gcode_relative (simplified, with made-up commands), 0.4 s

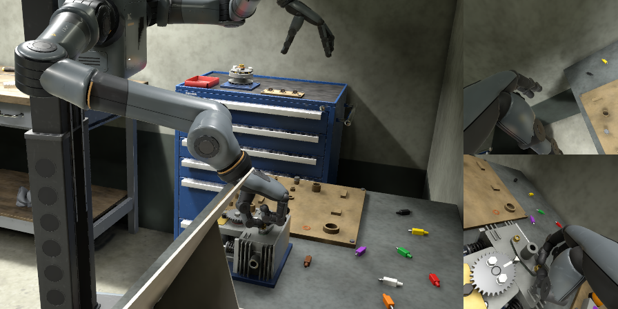R 525 -541 84, 4 3 -100, 97 22 5, 0, tips 17 35 107, 25 56 109, 6 44 70, -13 40 63. L 606 -12 363, 0 0 -100, -100 0 0, 96, tips 17 13 122, 29 -106 123, 6 -107 125, -18 -107 121. Base. Camera 523 -1417 522, -7 95 -32, 99 9 4

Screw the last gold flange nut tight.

T1 G91 G1 X-1.6 Y0.7 Z-0.1 A0.3 B0.1 C-32.1 S0.0
T1 M100 (thumb) -0.3 2.1 -1.0
T1 M100 (index) -1.0 -2.3 -1.7
T1 M100 (middle) 0.0 0.1 -2.3
T1 M100 (ring) 0.0 1.0 -1.8
